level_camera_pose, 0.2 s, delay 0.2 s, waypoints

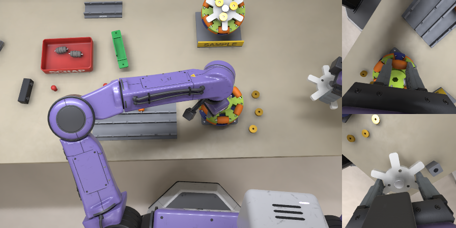R 456 796 321, 0 100 0, 46 0 89, 82. L 110 864 278, 0 100 0, -54 0 84, 35. Base. Camera 963, 0 96 29, 100 0 0
R614699330500600500546500589082 L527716319500600500446500584035 B500500500

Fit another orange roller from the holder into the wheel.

R614699330500600500545500589075 L527717319500600500446500584027
